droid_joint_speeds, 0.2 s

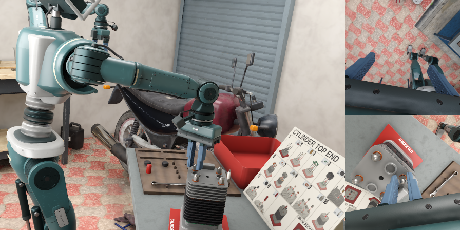R joints 63 115 -73 99 -80 81 -36, 234 -616 203, 1 0 -100, -36 93 0, 19. L joints -9 120 26 112 123 -92 32, 356 348 370, 0 0 -100, 0 -100 0, 110. Torso joints 485. Base. Camera -396 -1345 592, 57 78 -26, 82 -56 12

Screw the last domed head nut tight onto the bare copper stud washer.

[0.18, -0.06, -0.09, -0.04, -0.10, 0.12, -2.06, 0.83, 0.00, 0.00, 0.00, 0.01, -0.01, 0.01, 0.00, 0.00, 0.003, 0.000, 0.000, 0.00]
